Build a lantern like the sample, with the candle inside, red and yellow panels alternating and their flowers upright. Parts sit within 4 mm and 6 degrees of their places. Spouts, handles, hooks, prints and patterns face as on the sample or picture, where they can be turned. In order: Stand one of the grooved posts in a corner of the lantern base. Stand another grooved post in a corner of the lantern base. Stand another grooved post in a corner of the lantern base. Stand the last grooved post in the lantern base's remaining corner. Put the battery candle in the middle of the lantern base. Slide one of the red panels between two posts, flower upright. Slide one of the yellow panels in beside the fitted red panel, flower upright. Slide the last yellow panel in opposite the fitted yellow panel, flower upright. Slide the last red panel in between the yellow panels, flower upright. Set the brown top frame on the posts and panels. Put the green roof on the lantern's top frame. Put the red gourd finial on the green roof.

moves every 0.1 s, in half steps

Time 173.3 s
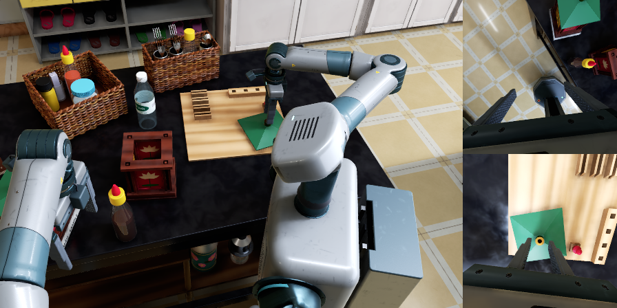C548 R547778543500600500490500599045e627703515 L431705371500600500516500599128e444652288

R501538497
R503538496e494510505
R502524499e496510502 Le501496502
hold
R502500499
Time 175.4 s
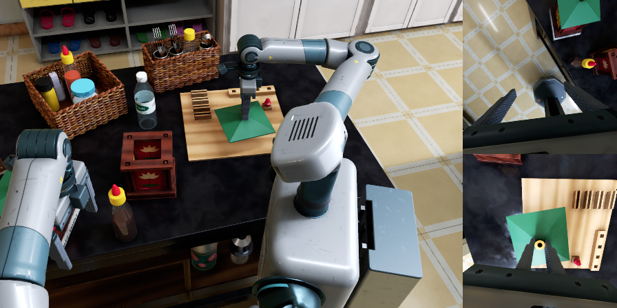C548 R522761528501600501498499600026e606701530 L431705371500600500516500599128e444652288

R387438426498510501500
R387438426499510503500
R387438426501508502500
R387440426500508500500
R386442424500508500500
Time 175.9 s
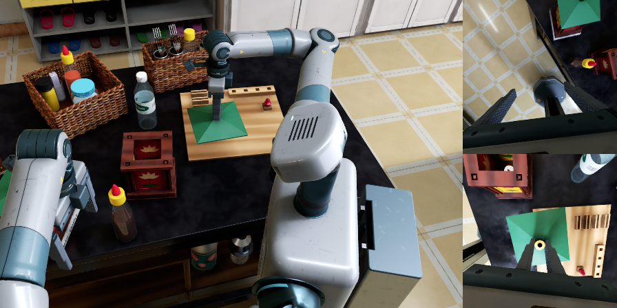C548 R500750514500600500504500600026e576699541 L431705371500600500516500599128e444651288

R383444423500510500500
R382448421501510502500e334480505
R383452423501510502500e335478495
R382456421501510502500
R382464421500510500500
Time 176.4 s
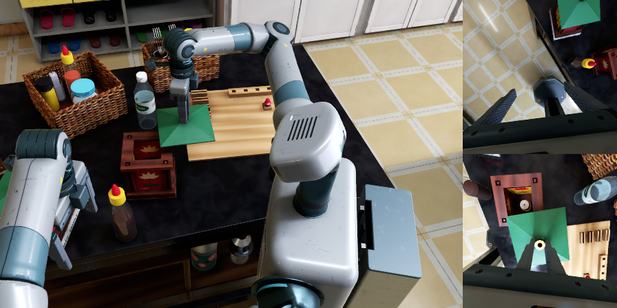C548 R476739499500600500511500599026e541695542 L431705371500600500516500599128e444651288

R382474421500512500500
R384486425499512503500
R402508434499510503500
R423526446499508503500
R452536465
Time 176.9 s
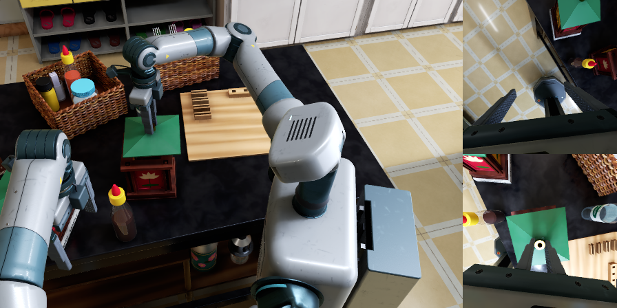C548 R450738483501600500519500598026e514694535 L431705371500600500516500599128e444651288

R475536481
R492524493
hold
hold
hold
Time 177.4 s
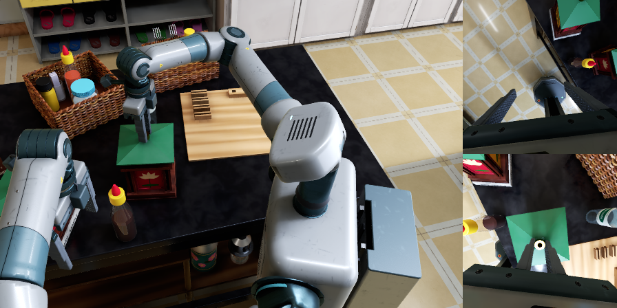C548 R447743481500600500520500598026e511696533 L431705371500600500516500599128e444651288

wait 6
R503496496
hold
hold
R503506496
R503516496e500502500
R503522496
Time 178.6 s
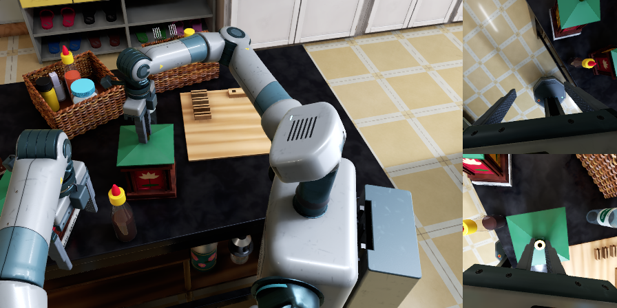C548 R447744481500600500520500598026e512696534 L431705371500600500516500599128e444651288

R503520496
R503518496
R503518496
hold
hold
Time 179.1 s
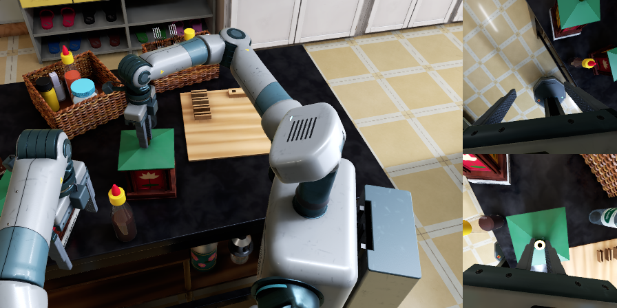C548 R447749481500600500520500598026e512697534 L431705371500600500516500599128e444651288

hold
R504500498502500499517
hold
hold
R501498497500500500500
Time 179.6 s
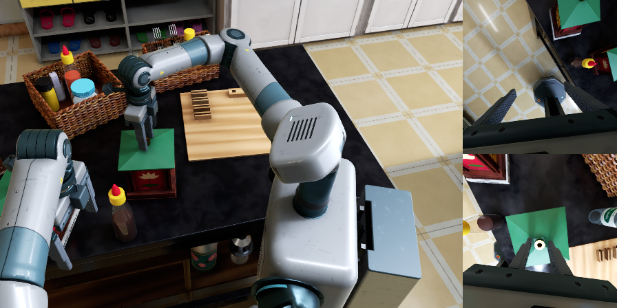C548 R447749481500600500520500598043e512697534 L431705371500600500516500599128e444651288

hold
hold
R503478496
R507460501
R527448520
R553452546
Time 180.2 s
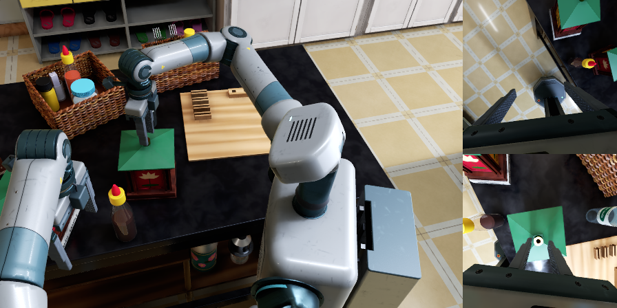C548 R448745482500600500520500598043e513696534 L431705371500600500516500599128e444651288

R579474568
R595500581500500500504
R602518588
R603526590
R602528591
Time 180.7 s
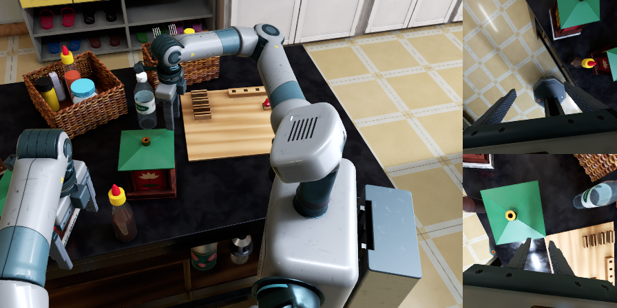C548 R466744499500600500520500598047e537697541 L432705371500600500516500599128e444651288

R602528588
R602530588
R602530588
R603530590
R602528591
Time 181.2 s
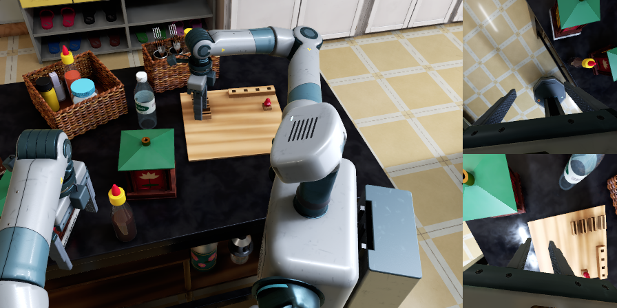C548 R489752520500600500520500598047e567699542 L431705371500600500516500599128e444652288

R603528590e625500478
R602528591e619502471
R602530588e609504468
R602530588e601502465
R603530590e597500462
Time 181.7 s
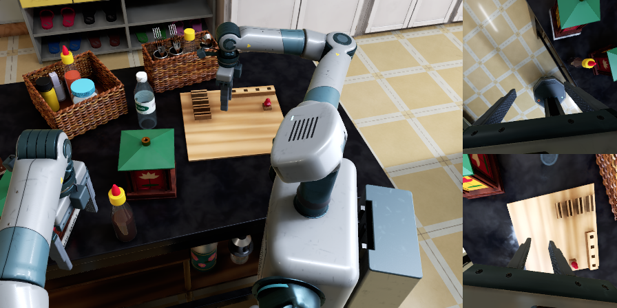C548 R510758539500600500520500598047e593699536 L431705371500600500516500599128e444652288

R603528590e588500462
R603528590e579502462
R602530591
R602530591
R601530589
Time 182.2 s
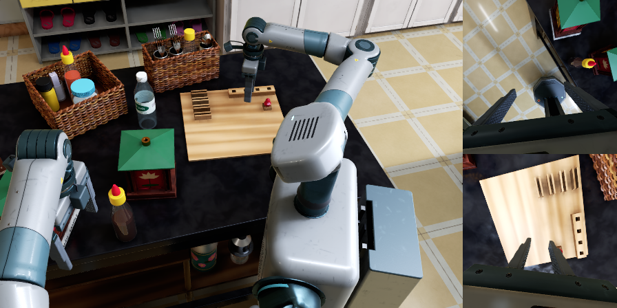C548 R531765558500600500520500598047e609699528 L431705371500600500516500599128e444652288

R599534586e542504476
R595538581e535506476
R579544568e524512486
R564548554
R541544534
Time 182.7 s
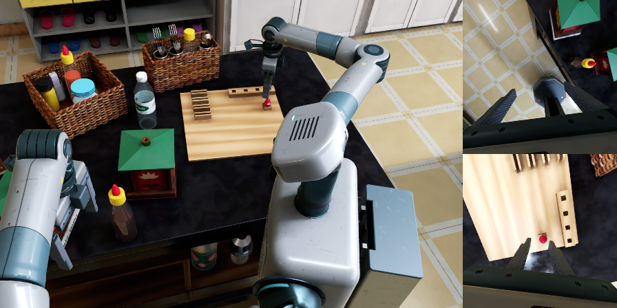C548 R548774573500600500520500598047e616700524 L431705371500600500516500599128e444652288

R524536517
R512522506
hold
hold
hold
hold
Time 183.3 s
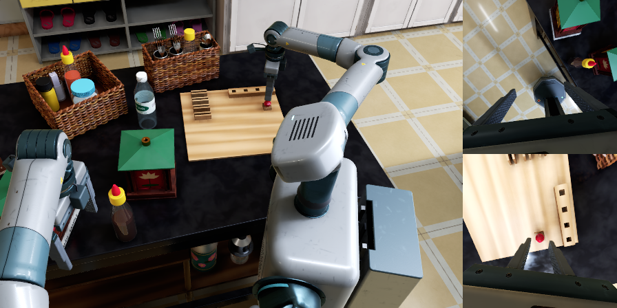C548 R550778575500600500520500598047e617701523 L431705371500600500516500599128e444652288

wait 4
R499496498
hold
hold
hold
R502512499
R501528497
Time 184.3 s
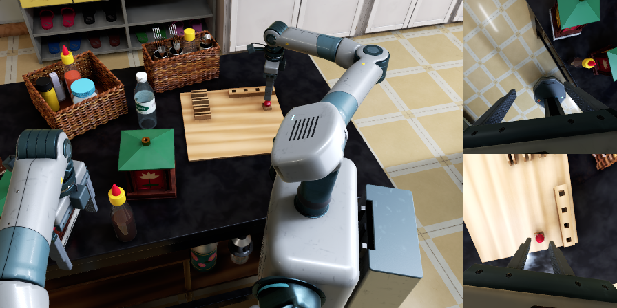C548 R549778575500600500520500598047e616701523 L431705371500600500516500599128e444651288

R501546497
R501554497e494514505 Le499502503
R502552499
R502542499
R503524496
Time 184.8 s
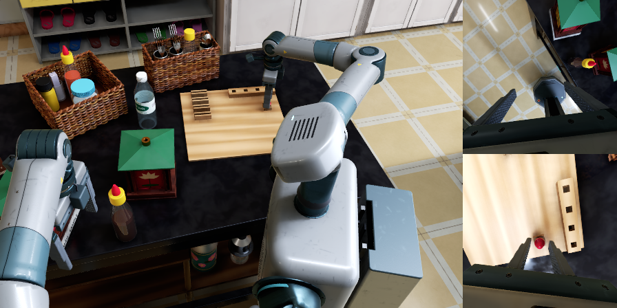C548 R549788575500600500520500598047e615703524 L431705371500600500516500599128e444652288

hold
hold
R501498497501500502460
R502498499501500502460
R502498499500500500460
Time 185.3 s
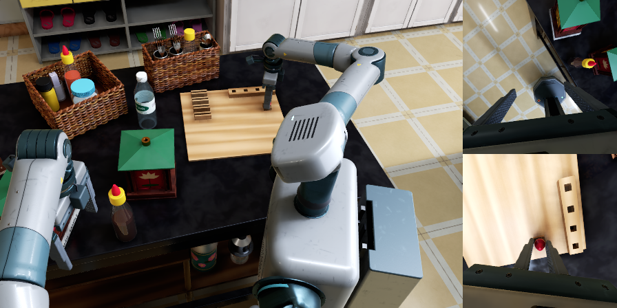C548 R549790575500600500520500598026e615703524 L431705371500600500516500599128e444652288

R502498499500500500490
R501498497500500500490
R501498497500500500490
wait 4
R501478497
R497456495
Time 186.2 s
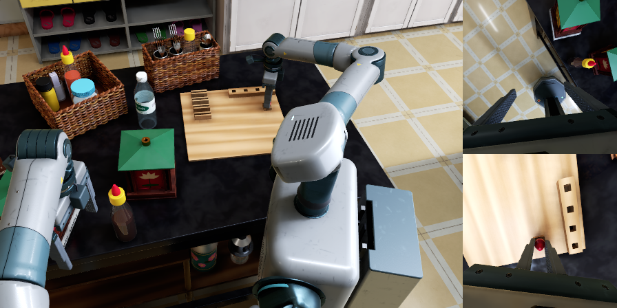C548 R549790575500600500520500598026e615703524 L431705371500600500516500599128e444652288

R481430478e502490499
R460416459e497490504
R436418436e487492511
R418428422e476494518
R406438412e464496526
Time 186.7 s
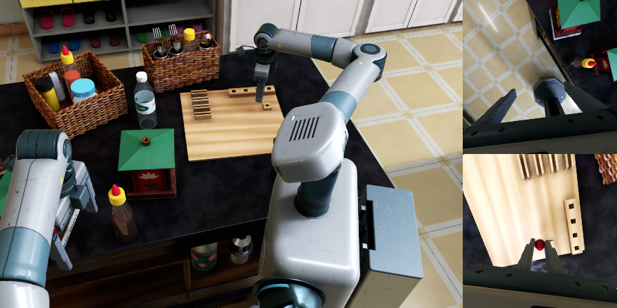C548 R540775567500600501520499598026e614701525 L431705371500600500516500599128e444652288

R403446409e453498532
R404448406
R403448405
R405448404
R403450405
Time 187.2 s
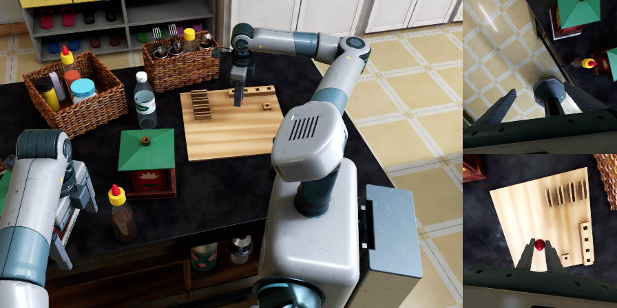C548 R517763546500600501520499598026e603700531 L431705371500600500516500599128e444651288

R403450405e408502540
R403450405e397504541
R403448405e387504537
R402448407
R403448405
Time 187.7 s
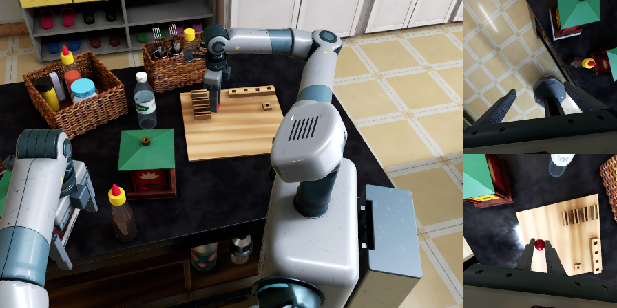C548 R499754529500600501520499598026e582700539 L431705371500600500516500599128e444651288

R403448405
R403448405
R403450405
R403450405
R401450405
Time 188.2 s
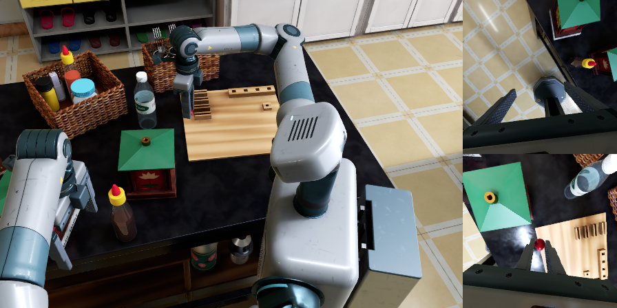C548 R478744510500600500520500598026e553698543 L431705371500600500516500599128e444651288

R403448405e350476483
R403448405e355472476
R406452406e357470467
R407460409e366472460
R417474420
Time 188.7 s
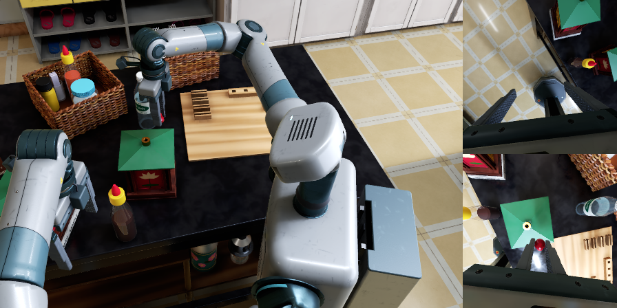C548 R456734489501600500520500598026e523692538 L431705371500600500516500599128e444651288

R431492431
R452510452
R473520471
R489518486
R499510494
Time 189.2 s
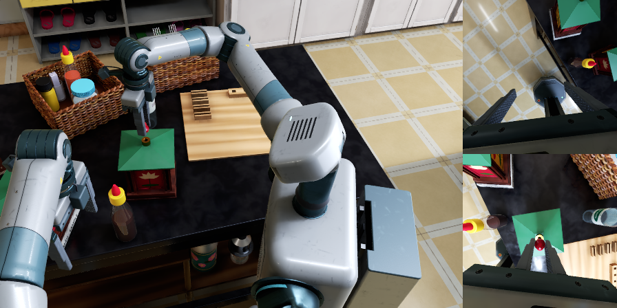C548 R447736481500600500520500598026e511692533 L431705371500600500516500599128e444651288

R503502496500498500500
hold
hold
hold
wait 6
R503512496
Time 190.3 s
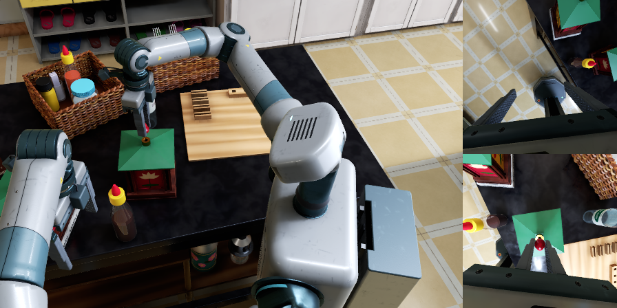C548 R447736481500600500519500598026e510692533 L431705371500600500516500599128e444651288

R503526496
R503532496
R503530496
R504526498
R503526496
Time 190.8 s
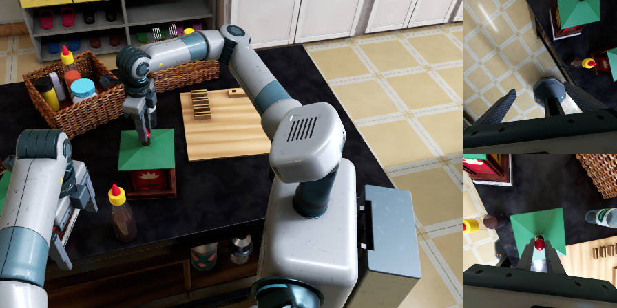C548 R448742481501600500519500598026e511694533 L431705371500600500516500599128e444651288

R501526497
R503528496
R503522496
R503516496500500500500
hold
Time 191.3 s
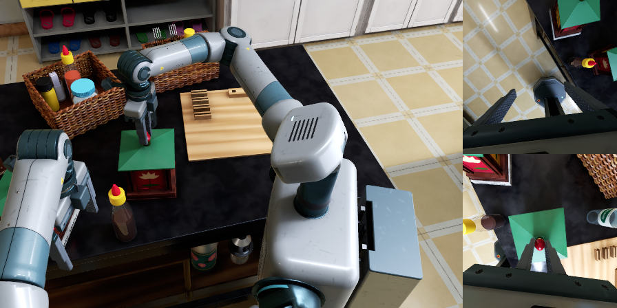C548 R448745481500600500520500598026e512696534 L432705371500600500516500599128e444651288

hold
R502508499
R502502499
R502500499
R502498499500500500519
hold
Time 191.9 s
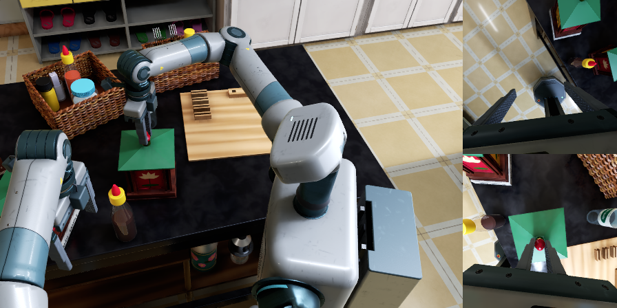C548 R447745481500600500520500598028e512696534 L431705371500600500516500599128e444651288

hold
R503496496
hold
hold
hold
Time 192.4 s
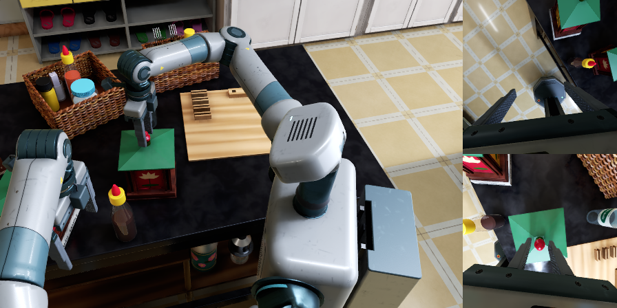C548 R447745481500600500520500598045e512696534 L431705371500600500516500599128e444651288

hold
R503480496500500500504
R503460496500500500513
R503432496
R503410496500500500512e489450490
R503398496e495426489
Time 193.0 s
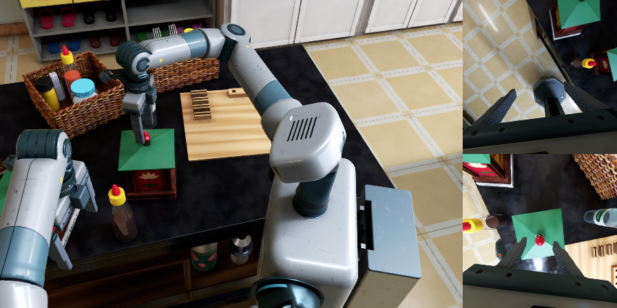C548 R448736481500600500520500598070e511692533 L431705371500600500516500599128e444651288

R501396497e498416487
R502414499e501428488
R504436498e499448489
R504462498
hold
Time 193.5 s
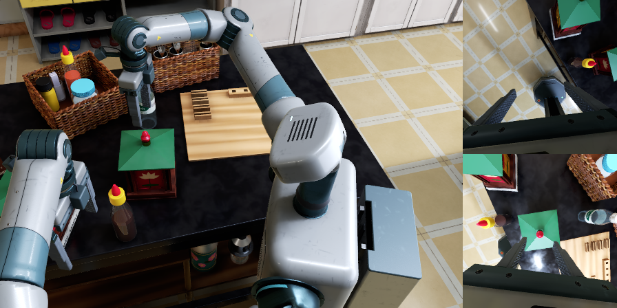C548 R448720481500600500520500598070e511678531 L431705371500600500516500599128e444651288

R501492497
hold
hold
hold
hold
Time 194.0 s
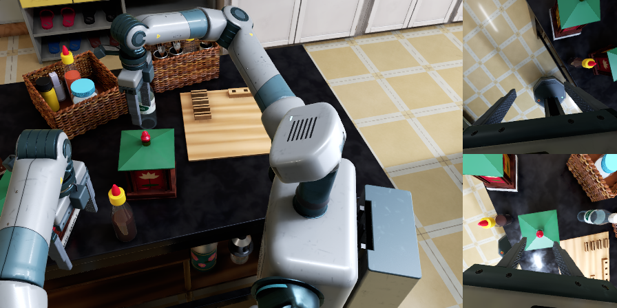C548 R447719481500600500520500598070e511678531 L431705371500600500516500599128e444651288

hold
hold
hold
hold
hold
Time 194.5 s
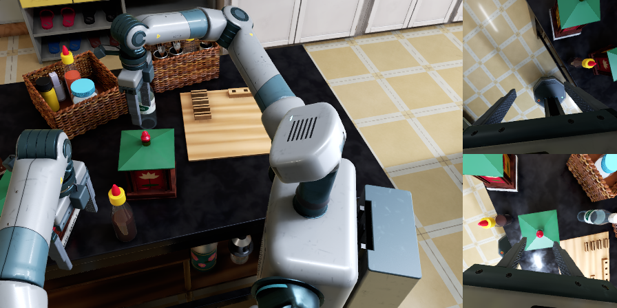C548 R447719481500600500520500598070e511678531 L431705371500600500516500599128e444651288

done
